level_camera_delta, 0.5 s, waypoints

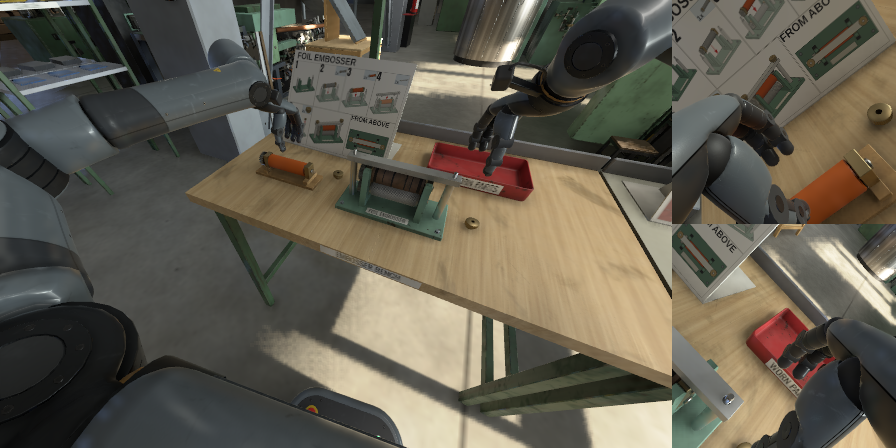R 291 231 399, 0 100 0, 20 0 98, 73, tips 17 2 124, 28 91 125, 6 92 125, -17 92 121. L -130 303 595, 1 100 0, -47 1 -88, 44, tips 16 -16 123, 26 -77 124, 6 -77 125, -15 -77 121. Base. Camera 423, 0 73 68, 100 0 0

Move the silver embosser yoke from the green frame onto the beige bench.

R355511550500524500499t500500500i500500500m500500500r500500499 L480512501500494501499t500500500i500500500r500500500 B500500500
